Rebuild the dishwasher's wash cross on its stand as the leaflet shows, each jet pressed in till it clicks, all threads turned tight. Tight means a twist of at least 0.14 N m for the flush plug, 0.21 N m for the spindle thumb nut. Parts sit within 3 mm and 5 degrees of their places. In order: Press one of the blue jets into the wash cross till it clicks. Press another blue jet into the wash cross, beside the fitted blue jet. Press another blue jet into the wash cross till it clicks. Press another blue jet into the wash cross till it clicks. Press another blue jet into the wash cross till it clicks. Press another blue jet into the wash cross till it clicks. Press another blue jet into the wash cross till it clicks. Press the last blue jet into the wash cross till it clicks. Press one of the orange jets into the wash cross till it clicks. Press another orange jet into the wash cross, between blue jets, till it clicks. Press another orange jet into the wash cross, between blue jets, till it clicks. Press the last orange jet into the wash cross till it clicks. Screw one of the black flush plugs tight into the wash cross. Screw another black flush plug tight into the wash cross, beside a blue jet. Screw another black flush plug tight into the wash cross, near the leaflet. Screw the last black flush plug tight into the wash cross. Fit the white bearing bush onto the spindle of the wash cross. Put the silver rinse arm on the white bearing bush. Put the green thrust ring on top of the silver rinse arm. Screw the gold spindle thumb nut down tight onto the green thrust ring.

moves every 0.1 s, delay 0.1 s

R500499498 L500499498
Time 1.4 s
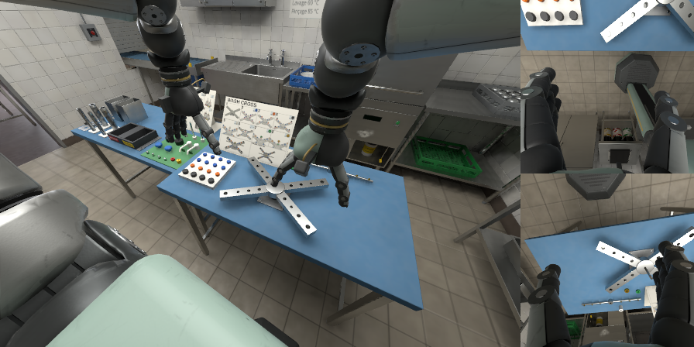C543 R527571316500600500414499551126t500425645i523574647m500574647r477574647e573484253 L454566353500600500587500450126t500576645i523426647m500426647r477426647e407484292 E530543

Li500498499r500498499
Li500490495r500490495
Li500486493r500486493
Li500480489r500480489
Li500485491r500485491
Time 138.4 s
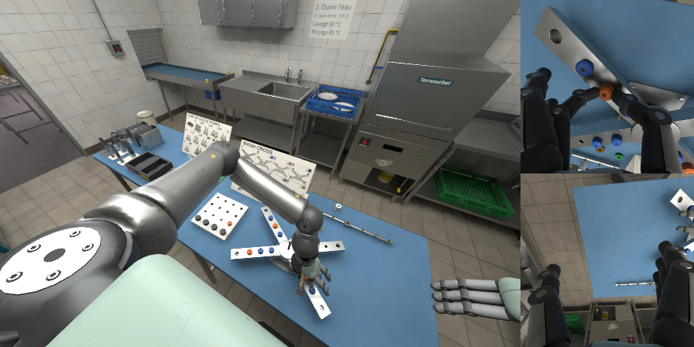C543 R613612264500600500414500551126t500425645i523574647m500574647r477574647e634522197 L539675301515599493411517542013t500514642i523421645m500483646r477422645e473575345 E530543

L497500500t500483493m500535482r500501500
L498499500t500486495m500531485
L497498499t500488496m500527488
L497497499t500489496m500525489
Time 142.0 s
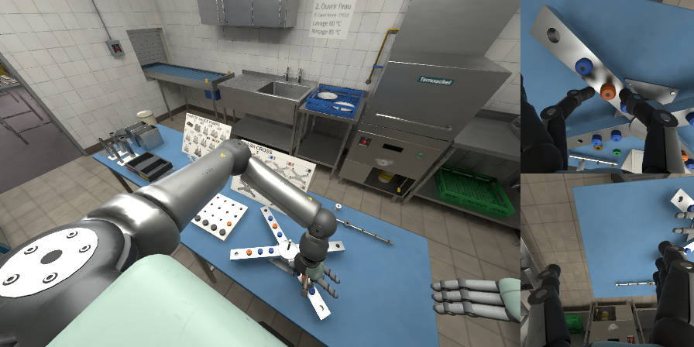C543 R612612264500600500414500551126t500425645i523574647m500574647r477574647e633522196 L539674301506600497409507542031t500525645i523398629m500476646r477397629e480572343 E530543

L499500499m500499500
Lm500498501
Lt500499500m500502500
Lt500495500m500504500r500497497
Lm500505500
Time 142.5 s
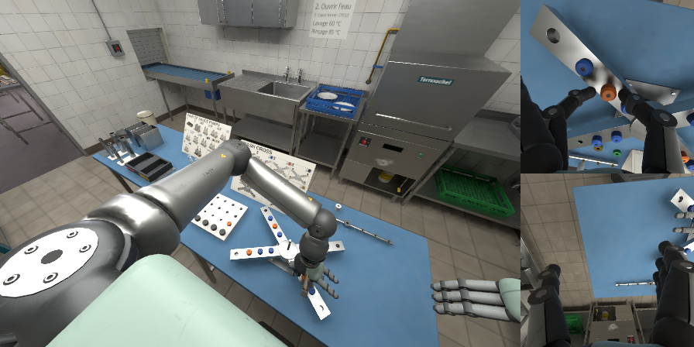C543 R612612264500600500414500551126t500425645i523574647m500574647r477574647e633522196 L539674301506600497409507542029t500524645i523397629m500477646r477401633e480572342 E530543

Lm500505500
Lt500496500m500505500r500496496
Lt500496500m500505500
Lt500499500m500502499
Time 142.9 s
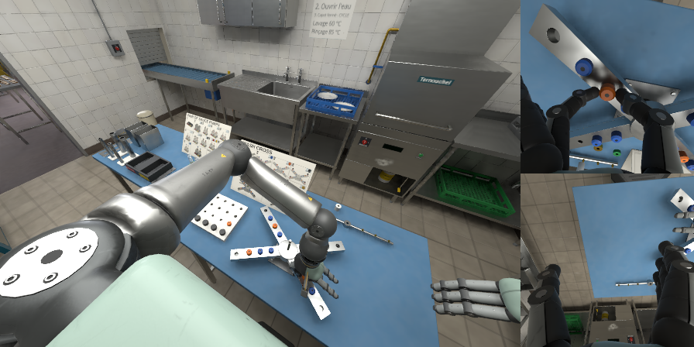C543 R612612264500600500414500551126t500425645i523574647m500574647r477574647e633522196 L539674301506600497409507542020t500520645i523397629m500482647r477402633e480572342 E530543

Lt500496498i500502502m500508497r500497498
Lt500492497i500506505m500513495r500501501
Lt500491496i500506505m500514494r500504503
Lt500490497i500506505m500514495r500507506
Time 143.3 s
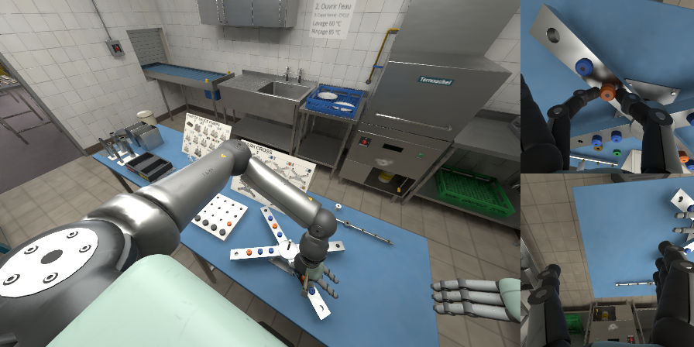C543 R612612264500600500414500551126t500425645i523574647m500574647r477574647e633522196 L539674301506600497409507542017t500519645i523399631m500484646r477401632e480572342 E530543

Li500506505r500507505
Li500506505r500506504
Li500507505
hold
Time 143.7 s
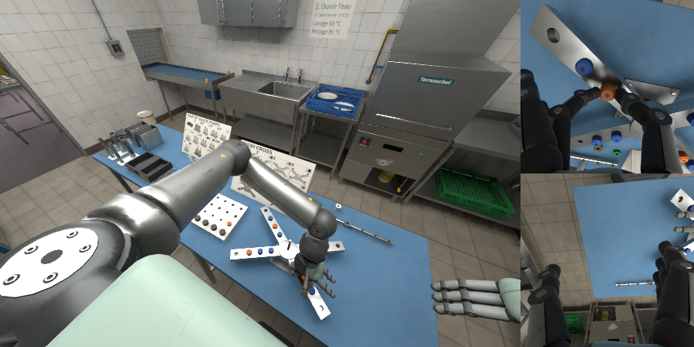C543 R612612264500600500414500551126t500425645i523574647m500574647r477574647e633522196 L539674301506600497409507542017t500518645i523407637m500484646r477413641e480572342 E530543

hold
L498502500499500498500t500484493m500525488r500495496
L497505500498500497500t500475487m500537478
L497506500t500472485i500501501m500540474r500495497
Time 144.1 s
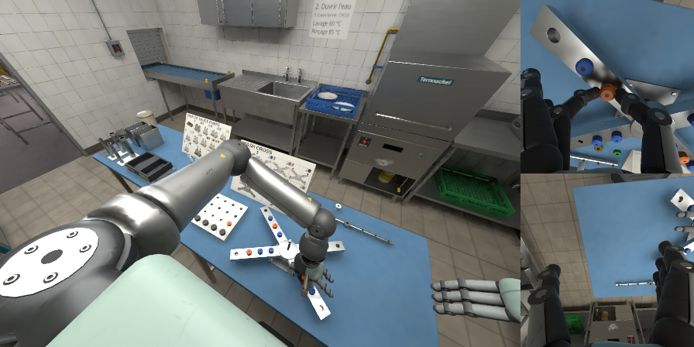C543 R612612264500600500414500551126t500425645i523574647m500574647r477574647e633522196 L539674301507600497410508542016t500518645i523411640m500484646r477415643e479573343 E530543

L497507500i500502501m500541474
L498508499r500497498
L498508499i500501500
L498508499i500502501
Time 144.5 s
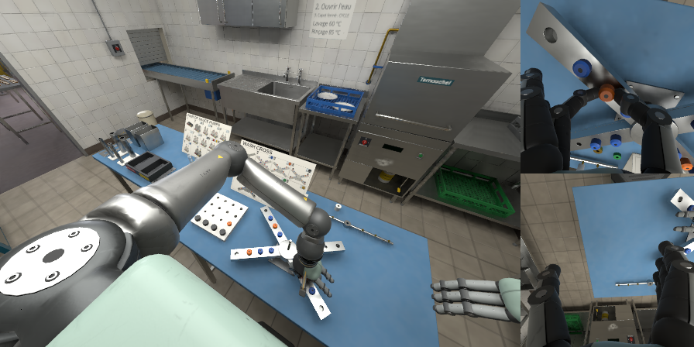C543 R613612264500600500414500551126t500425645i523574647m500574647r477574647e634522196 L539676301509599496410510542014t500516643i523413641m500484646r477411640e478574343 E530543

Li500504502r500501500
hold
Li500504502r500503501
Lt500480491m500533482r500503502
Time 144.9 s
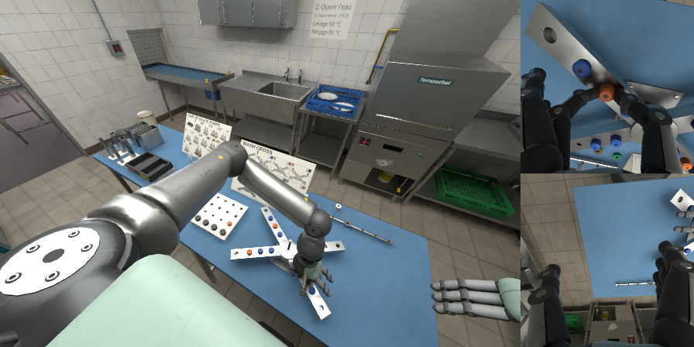C543 R613612264500600500414500551126t500425645i523574647m500574647r477574647e634523196 L539676301509600496410510542014t500516643i523417643m500484646r477413641e478574343 E530543

L498505499t500493498i500499500m500513496r500500501
L498502499t500501500i500498499m500501500r500498499
L498499499m500501500
L498496499
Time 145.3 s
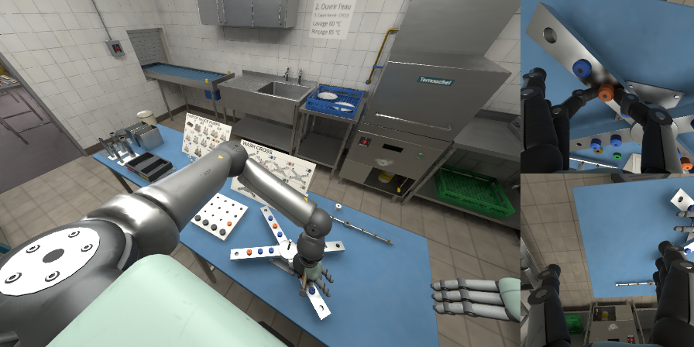C543 R613612264500600500414500551126t500425645i523574647m500574647r477574647e633522196 L539676301509600496410510542018t500517643i523416643m500481647r477414641e478574343 E530543

L499492498
L499490498t500499500i500482487m500508497r500485489
L499492498501500501500t500488496i500486491m500524489r500489492
L500496499502500503500t500479490i500495497m500534481r500498498
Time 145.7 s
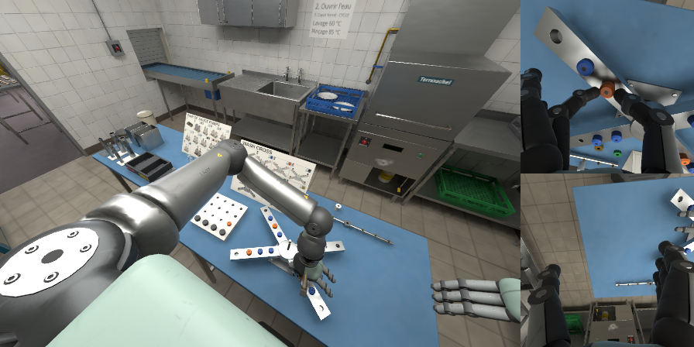C543 R612612264500600500414500551126t500425645i523574647m500574647r477574647e633522196 L539673300509600496410510542015t500518643i523408637m500485645r477406636e478573343 E530543

L500500500t500484493i500504503m500522489r500503503
L499503499t500489496i500504503m500515493r500507505
L499507499t500496499i500503502m500504499r500506504
L499509499t500500501m500499502r500503502
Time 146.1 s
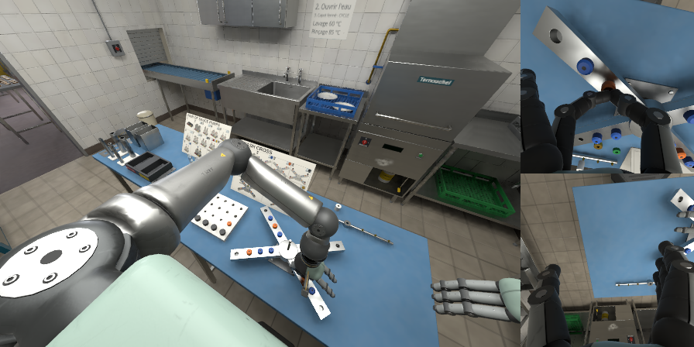C543 R613612264500600500414500551126t500425645i523574647m500574647r477574647e633522196 L539673301506600497409506542000t500511641i523407637m500498640r477408638e480572343 E530543

Lt500503502i500491493m500495504r500489492
Li500493494r500490493
Li500496497r500495496
Lr500499499
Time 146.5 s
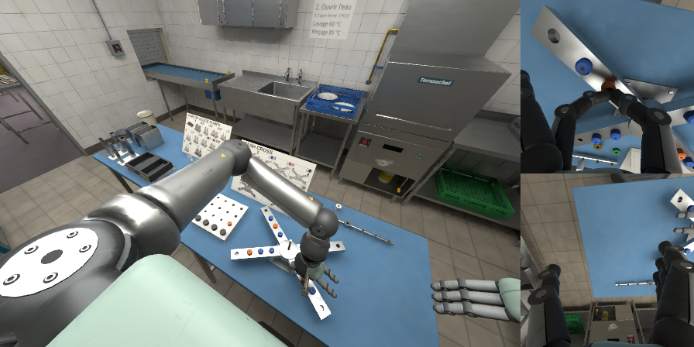C543 R613612264500600500414500551126t500425645i523574647m500574647r477574647e634523196 L539673301506600498409506542000t500512641i523402633m500498640r477401633e481572343 E530543

Li500502501
L500502499t500505503i500501500m500491505r500498498
L500497499t500510504i500497497m500483506r500497497e500496501
L499496499t500513503i500494495m500478505r500496497
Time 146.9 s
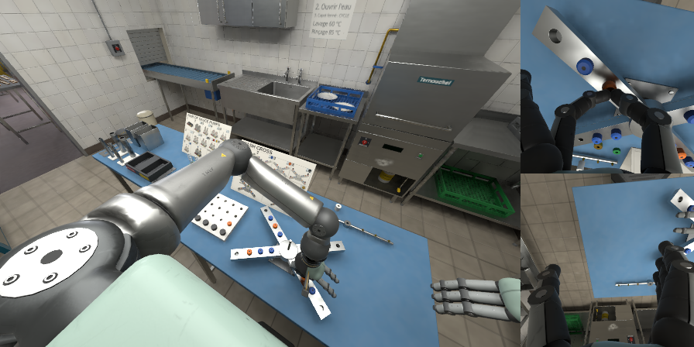C543 R613612264500600500414500551126t500425645i523574647m500574647r477574647e634522196 L539672301506600497409506542000t500514642i523404634m500497642r477401632e481572343 E530543

L499496499t500511502m500479504
L498496499m500489501
L497496499
Lm500499500
